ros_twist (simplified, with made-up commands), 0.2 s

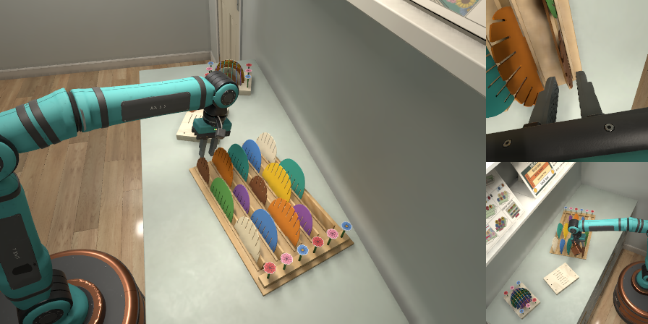R 590 306 112, -23 -11 -97, -88 -40 25, 24. Base. Camera 636 -415 792, 7 70 -71, 100 -8 2

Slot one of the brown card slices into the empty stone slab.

twist: {linear: {x: -0.016, y: -0.008, z: -0.070}, angular: {x: 0.00, y: 0.00, z: 0.00}}
gripper: {position: 0.024}
cmd_vel: {linear: {x: 0.000, y: 0.000}, angular: {z: 0.00}}
